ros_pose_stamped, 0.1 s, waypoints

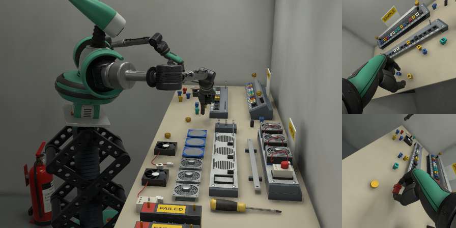R 509 -105 915, 0 1 -100, 38 92 1, 13, tips 15 27 124, 15 66 126, 7 45 62, -10 43 56, -22 42 51. L 485 242 1003, 0 0 -100, -97 24 0, 20, tips 15 -23 124, 15 -72 125, 7 -44 74, -10 -40 66, -21 -39 60. Base. Camera -160 -1863 1509, 27 91 -31, 96 -28 -1
right_pose: {position: {x: 0.5087, y: -0.1052, z: 0.9152}, orientation: {x: 0.196, y: 0.981, z: 0.003, w: 0.001}}
right_gripper: {position: 0.0131}
right_thumb: {thumb_x: 0.0147, thumb_y: 0.0273, thumb_z: 0.1240}
right_index: {index_x: 0.0152, index_y: 0.0658, index_z: 0.1255}
right_middle: {middle_x: 0.0065, middle_y: 0.0451, middle_z: 0.0624}
right_ring: {ring_x: -0.0099, ring_y: 0.0433, ring_z: 0.0557}
right_little: {little_x: -0.0223, little_y: 0.0421, little_z: 0.0511}
left_pose: {position: {x: 0.4848, y: 0.2415, z: 1.0027}, orientation: {x: -0.618, y: 0.786, z: 0.000, w: 0.003}}
left_gripper: {position: 0.0200}
left_thumb: {thumb_x: 0.0146, thumb_y: -0.0225, thumb_z: 0.1243}
left_index: {index_x: 0.0152, index_y: -0.0715, index_z: 0.1253}
left_middle: {middle_x: 0.0066, middle_y: -0.0436, middle_z: 0.0742}
left_ring: {ring_x: -0.0100, ring_y: -0.0397, ring_z: 0.0660}
left_little: {little_x: -0.0211, little_y: -0.0391, little_z: 0.0596}
base: {forward: 0.0000, left: 0.0000, turn_left: 0.000}

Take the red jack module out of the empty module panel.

right_pose: {position: {x: 0.5085, y: -0.1049, z: 0.8884}, orientation: {x: 0.195, y: 0.981, z: 0.004, w: 0.002}}
right_gripper: {position: 0.0007}
right_thumb: {thumb_x: 0.0172, thumb_y: 0.0544, thumb_z: 0.1142}
right_index: {index_x: 0.0190, index_y: 0.0385, index_z: 0.1152}
right_middle: {middle_x: 0.0065, middle_y: 0.0441, middle_z: 0.0637}
right_ring: {ring_x: -0.0100, ring_y: 0.0435, ring_z: 0.0555}
right_little: {little_x: -0.0219, little_y: 0.0422, little_z: 0.0512}
left_pose: {position: {x: 0.4845, y: 0.2414, z: 1.0030}, orientation: {x: -0.615, y: 0.789, z: 0.000, w: 0.004}}
left_gripper: {position: 0.0201}
left_thumb: {thumb_x: 0.0147, thumb_y: -0.0224, thumb_z: 0.1243}
left_index: {index_x: 0.0143, index_y: -0.0720, index_z: 0.1253}
left_middle: {middle_x: 0.0065, middle_y: -0.0435, middle_z: 0.0743}
left_ring: {ring_x: -0.0100, ring_y: -0.0399, ring_z: 0.0653}
left_little: {little_x: -0.0209, little_y: -0.0390, little_z: 0.0597}
base: {forward: 0.0000, left: -0.0001, turn_left: 0.001}
